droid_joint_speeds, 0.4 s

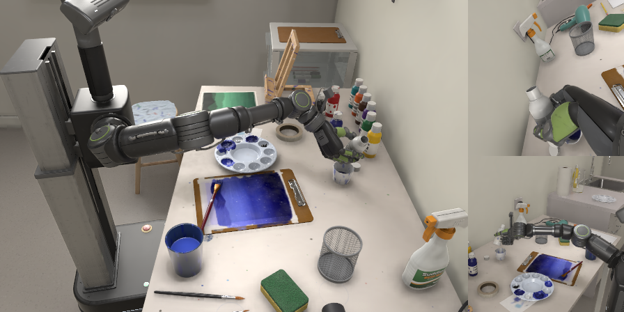R joints 112 23 58 49 71 60 -5, 752 -249 886, 94 5 -34, -15 -83 -53, 37, tips 16 24 113, 25 78 114, 6 75 114, -11 74 111, -28 74 99. Torso joints 547. Camera 260 -998 1488, 14 78 -61, 98 -18 0

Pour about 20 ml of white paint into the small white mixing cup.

[-0.14, -0.21, 0.24, -0.09, 0.29, 0.09, 0.43, 0.74, 0.000, 0.000, 0.000, 0.000, 0.000, 0.000, 0.000, 0.000, 0.000, 0.000, 0.000, 0.000, 0.000, 0.000, 0.000, 0.000]
